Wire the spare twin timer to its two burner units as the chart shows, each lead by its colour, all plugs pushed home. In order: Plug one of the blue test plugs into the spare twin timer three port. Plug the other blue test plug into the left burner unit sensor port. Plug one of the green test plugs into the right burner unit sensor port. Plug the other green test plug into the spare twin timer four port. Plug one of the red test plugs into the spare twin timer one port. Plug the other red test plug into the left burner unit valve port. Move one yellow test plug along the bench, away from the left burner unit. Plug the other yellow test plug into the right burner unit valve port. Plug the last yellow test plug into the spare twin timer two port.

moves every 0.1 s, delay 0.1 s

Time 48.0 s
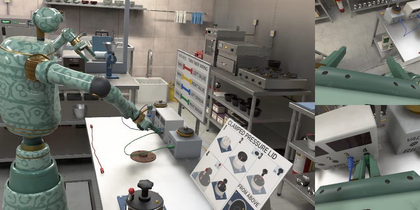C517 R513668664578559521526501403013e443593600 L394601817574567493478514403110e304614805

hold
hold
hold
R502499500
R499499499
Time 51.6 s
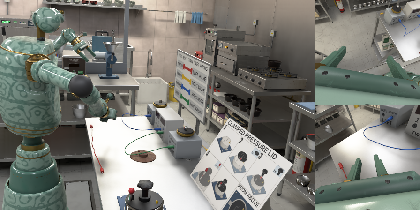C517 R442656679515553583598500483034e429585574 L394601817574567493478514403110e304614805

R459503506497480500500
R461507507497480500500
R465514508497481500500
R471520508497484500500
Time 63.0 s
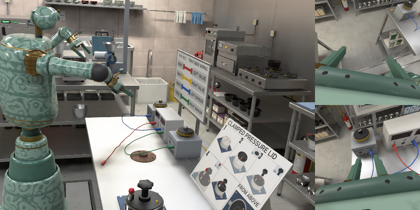C517 R470637725579557521526500404034e434587642 L380602848574567494479514403110e290614834

hold
hold
hold
hold
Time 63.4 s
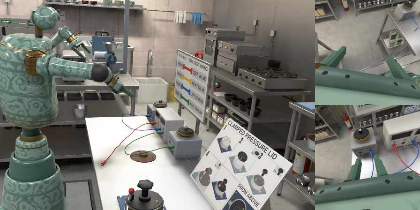C517 R471637724579557522527500404034e434587642 L380601847574567494479514403110e290614834

hold
R499501488500505499500
R498503475500510499503
R497506463501515498500
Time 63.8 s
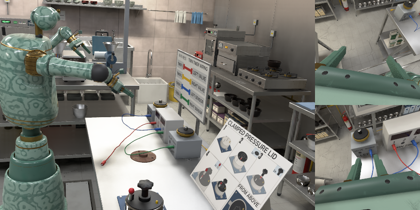C517 R470637721580557518522500402034e434588641 L381601847574567494479514403110e290614834

R496507456501518498500
R496507452500520498500
R496507451500520498503
R495507450500520498500
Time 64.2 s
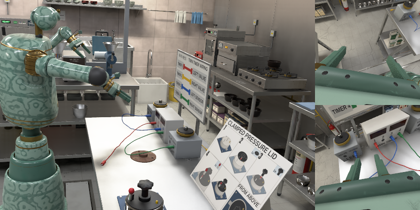C517 R468640703584554498497500400040e432592634 L381601847574567494479514403110e290614834

R495508450499521498500e496506486
R495508450499521498500e496503487
R494508451499521498500
R494507450499521499500
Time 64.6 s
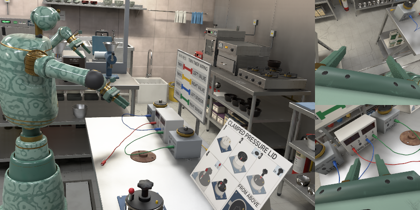C517 R465643683581552474469500405040e430594627 L381601847574567494479514403110e290614834

R493507451499521499503e496494487
R493508451499520499500e499480492
R493508451499521499504e499479492
R493507450500521500500e495487488
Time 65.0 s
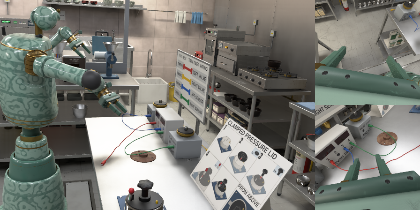C517 R462646663572550452444500417044e428589622 L380601847574567494479514403110e290614834

R492507450500521500500
R491508451500521500500
R491508452500521501500
R491508452500521501500
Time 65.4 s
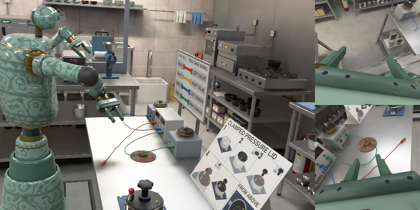C517 R458649642555550433423500437044e425586615 L380601847574567494479514403110e290614834

R491508452501520501500
R491508453501520501500
R491509454501520501500
R492511455502520500500
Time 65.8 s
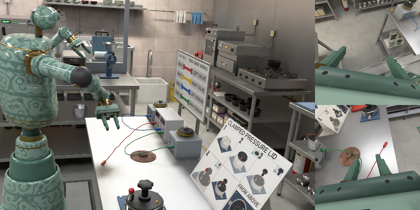C517 R454653623533551421408500462044e418586606 L380601847574567494479514403110e290614834

R491515457502520500500
R492521462502518501500
R494526469503515501500
R497525479503510500500
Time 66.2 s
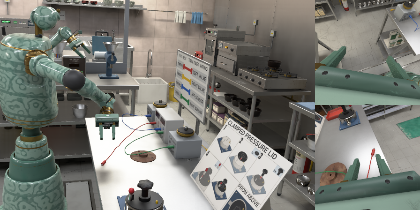C517 R450660606510554416401500488044e413590600 L380601847574567494479514403110e290614834

R498520489502506500500
R499511496
hold
hold
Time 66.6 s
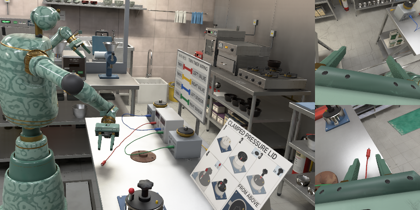C517 R449667601503556417400500497044e413592600 L381601847574567494479514403110e290614834

hold
hold
hold
R500504491500501500500
R501509481
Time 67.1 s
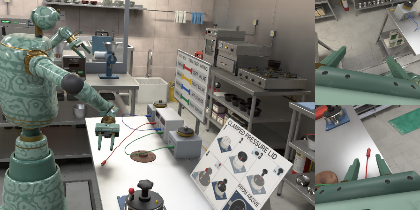C517 R449668600503556417400500497044e413593600 L381601847574567494479514403110e290614834

R501513475500501500500
R501514475
R501514480
R500513487
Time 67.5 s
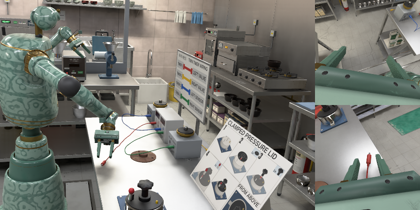C517 R449674590502555417400500498044e410595598 L380601847574567494479514403110e290614834

R500512493
R500510496
R500506498
hold
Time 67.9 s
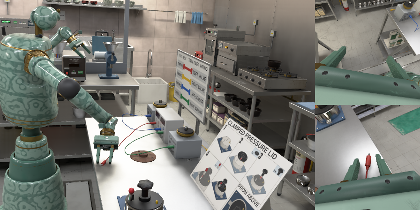C517 R449678588502555417400500498044e410597598 L380601847574567494479514403110e290614834

hold
hold
R500501499501501500460
R500501499501501500460
R502501499500500499474
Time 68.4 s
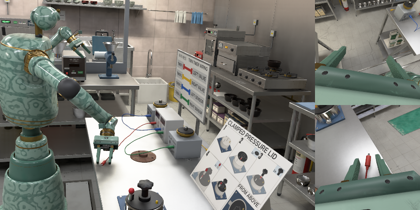C517 R449678588501556417400499498014e410597598 L380601847574567494479514403110e290614834

hold
hold
hold
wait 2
R501489506499497500500
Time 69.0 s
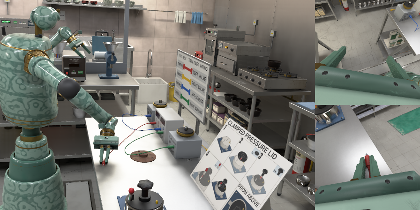C517 R449678588501555417400500498013e410597598 L380601847574567494479514403110e290614834

R502477515497493499500
R504473528496489499500
R506476540496485499500
R509482550496482500500
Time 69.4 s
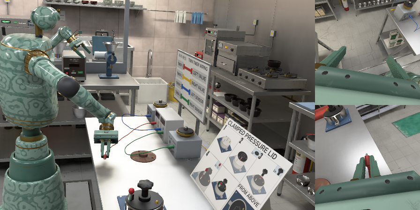C517 R451669596512553416401501486013e411594598 L380601847574567494479514403110e290614834

R510487554497481500500
R511489556498481499500
R511489557499481499500
R511489557499481499500
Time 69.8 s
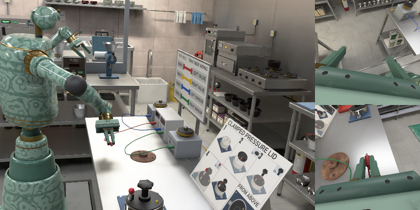C517 R456664619535550420408500460013e419594608 L381601847574567494479514403110e290614834

R510490557499481500500
R510492557499481500500
R510492557499481499500
R510493558500480499500
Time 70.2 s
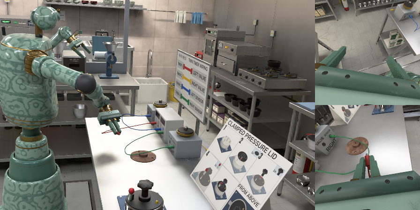C517 R461660643555548432423500437013e427595620 L381601847574567494479514403110e290614834

R510494558500480500500e512501531
R510496558500481500500
R510497559501480500500
R509498559501480500500
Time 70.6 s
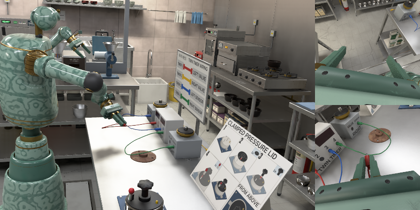C517 R466658667572548450443500418013e432596633 L381601847574567494479514403110e290614834

R508499559501480501500
R508501559501480501500
R508502560501480501500
R508503560501480501500e503496529
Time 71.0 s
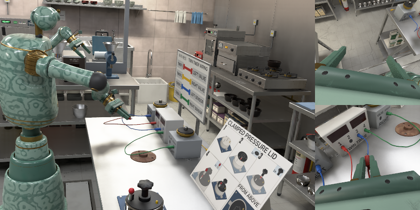C517 R471659695583549475471500404013e434598645 L381601847574567494479514403110e290614834

R507503560501480502500e502493529
R507503559500479502500e501494528
R507503559500479502500e500495527
R508505558501480502500e499495527
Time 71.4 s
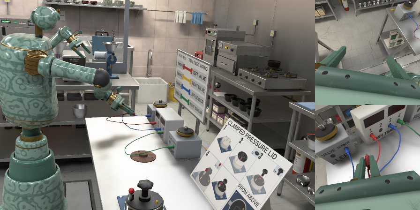C517 R475660717586551496496499400013e435596658 L380601847574567494479514403110e290614834

R510506556501481502500
R515509545500484502500
R521513532500487503500
R521514518500491503500
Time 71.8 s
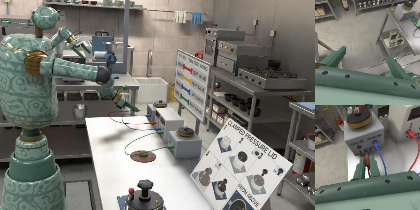C517 R480664738583554516520499402013e434596668 L380601847574567494479514403110e290614834

R518511508500495502500
R510506502
hold
hold
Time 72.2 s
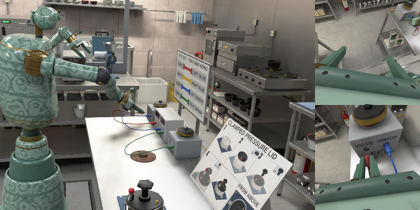C517 R486668742580556522526500403013e433597670 L381601847574567494479514403110e290614834

R501500499500500500500
hold
hold
R504499501500499501500
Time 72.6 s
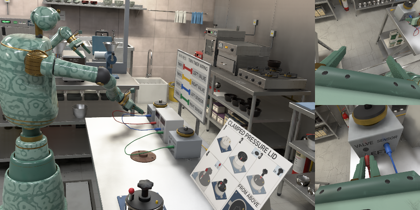C517 R487668742580556522526500403013e433597670 L381601847574567494479514403110e290614834

R509499502500499502500
R509499503
R507499502
R507499502
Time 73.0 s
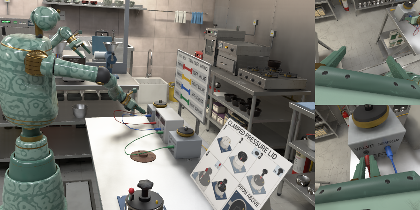C517 R490668743579557522527500404013e433597671 L381601847574567494479514403110e290614834

R509499502
R510499502
R511499503
R510499502
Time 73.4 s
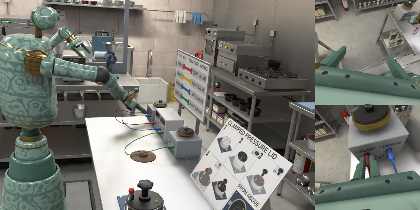C517 R492668743578558522527500404013e432597672 L380601847574567494479514403110e290614834

hold
R506499501
hold
hold
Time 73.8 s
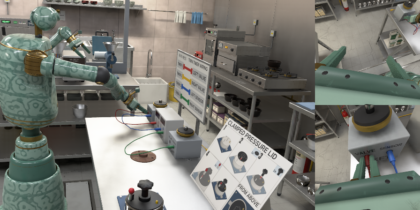C517 R493668743578558522527500404013e432597672 L380601847574567494479514403110e290614834

R502499500
R499499499
R498499499
hold
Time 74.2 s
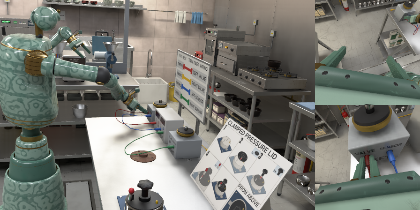C517 R493668743579557522527500404013e433597672 L381601847574567494479514403110e290614834

hold
hold
R499499499500500500521
hold
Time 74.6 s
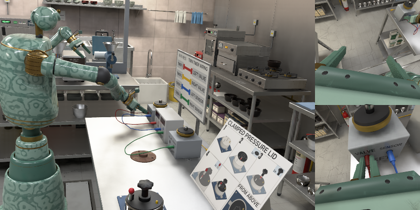C517 R492668743579557522527501404024e433597672 L381601847574567494479514403110e290614834

hold
hold
hold
hold
R492489497
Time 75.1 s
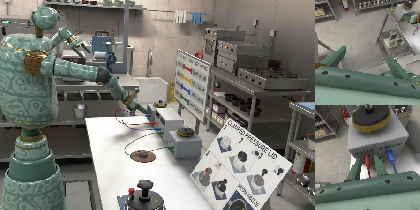C517 R492668743579557522527500404034e433597671 L381601847574567494479514403110e290614834

R486479492e505481487
R487473478
R491473464
R497476453
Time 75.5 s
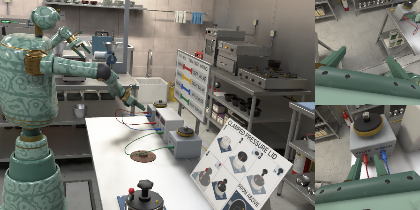C517 R487658735579557523527500404034e435588661 L380601847574567494479514403110e290614834

R501480448
R502481446
R502482445e494480447
R502482445
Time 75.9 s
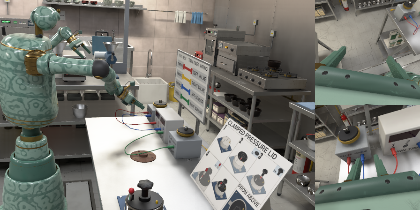C517 R487650713579557523527501404034e434581639 L381601847574567494479514403110e290614834

R502484444e485491444
R502485444e480499442
R503486443
R503487444e471500446
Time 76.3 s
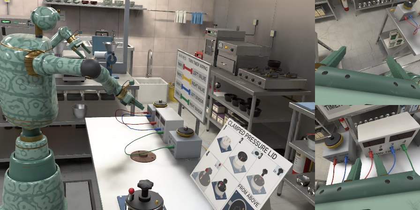C517 R487643690579557522527501404034e425578616 L381601847574567494479514403110e290614834

R502488444e467504449
R502489444
R502489444
R502490444e459509461
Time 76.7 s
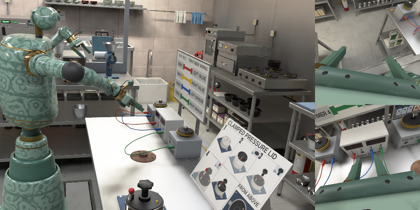C517 R487638664579558522527501404034e410579596 L381601847574567494479514403110e290614834

R502490444
R502492447
R502493454499500499500
R501495465
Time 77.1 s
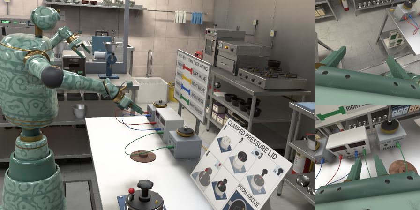C517 R487635645579558522527500404034e393583585 L380601847574567494479514403110e290614834

R501496475
R501497487
hold
hold
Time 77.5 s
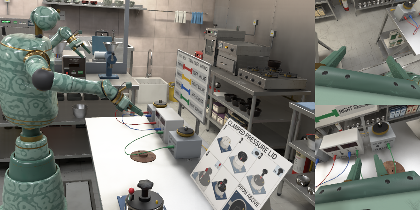C517 R487634638579557522527500404034e389585583 L380601847574567494479514403110e290614834

R500500500
hold
B500503495
B500508487
B500514478
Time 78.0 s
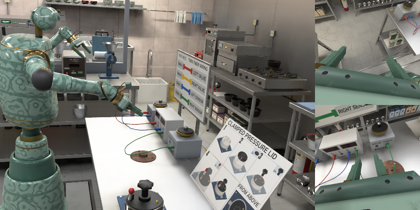C517 R486635637579558521525500403034e386585583 L383601847573567493478514404110e292614836

B501519469
B502525459
B502530450
B502534443
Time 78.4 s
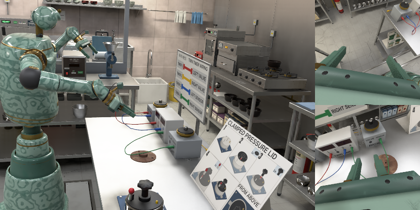C517 R475635629581558512514500401034e370585587 L396601850572567484467514407110e305614849

R499499501 B503538436
B503542430
B504545425
B505548420
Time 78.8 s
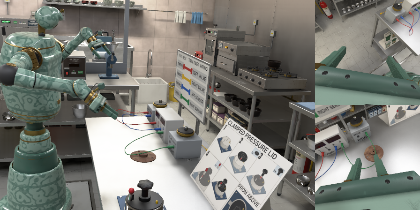C517 R452634617582557495494500400034e342585598 L419600849568567471449514415110e330614868

R503500504500500500500 B505550417
B505551416
B505551416
B505550416
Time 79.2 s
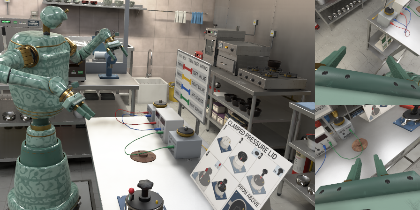C517 R421634611578557473467500405034e313584618 L452601844557567453428514432110e366614883

B504549417
B504548420
B504545425
B503542429
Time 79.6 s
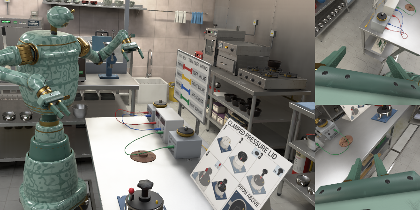C517 R394634612570557456447500415034e289584644 L477601831545567441414514450110e403614889

B503539435
B503535442
B502531450
B501526457
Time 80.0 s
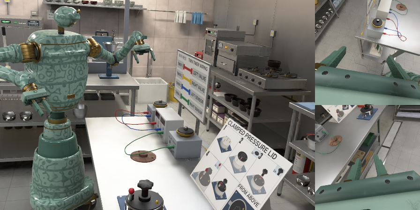C517 R376634615562557447435500424034e276584666 L491601820536567435408514463110e430614888

B501520466
B501514476
B500509486
R502501500
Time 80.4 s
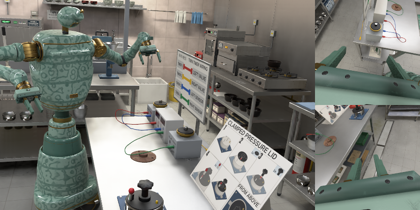C517 R368634618558557442429500429034e272584677 L498601814531567433405514471110e442614886

hold
hold
hold
hold
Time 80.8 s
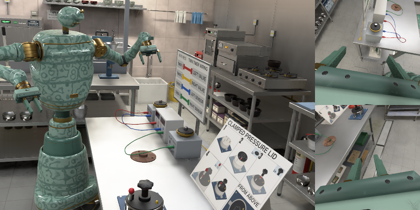C517 R367634618558557442429500429034e272584677 L497601814531567433405514471110e443614886

hold
hold
hold
hold
L501502499500501501500
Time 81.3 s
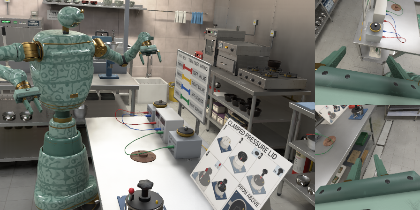C517 R368634618558557442429500429034e272584677 L497601814531567433405514471110e442614886

L499503496499502502500
L497505492498504503500
L494508488497506505500
L491509484496508507500
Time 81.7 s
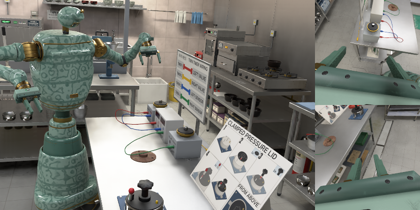C517 R368634618558557442429500429034e272584677 L495603810522567429403508477110e443615886

L488510481495510509500
L485510479494512511500
L482509477492514512500
L479508475491515514500
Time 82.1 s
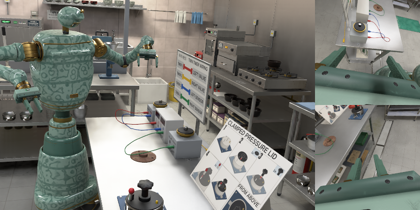C517 R368634618558557442429500429034e272584677 L488606802502563422401493492110e445616884

L476507474490516516500
L474505473489517517500
L472501474488518518500
L472498475487518520500
